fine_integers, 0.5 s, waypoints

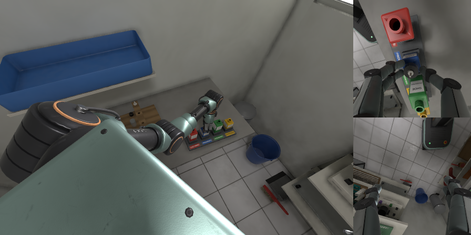R 376 -404 368, 0 0 -100, 0 100 0, 126, tips 0 -75 146, 12 74 147, -12 74 147. L 571 211 118, -3 -2 -100, 72 70 -4, 30, tips 0 24 145, 12 -23 146, -12 -24 147. Base. Head 40 55. Camera 110 45 875, 44 37 -82, 64 -77 0
37558,-40394,36771,2,-31390,-30,12610,0,-7490,14558,1152,7366,14673,-1151,7366,14673,57059,21142,11766,-12161,-28698,436,3010,0,2380,14524,1152,-2293,14620,-1151,-2385,14663,0,0,0,6962,9613

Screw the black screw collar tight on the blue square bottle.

37513,-40441,36760,2,-31386,-26,12610,0,-7487,14560,1151,7360,14675,-1152,7360,14675,56900,21115,11852,5354,-30895,348,3386,0,2541,14523,1152,-2443,14620,-1152,-2443,14658,6,-6,-2,6938,9614
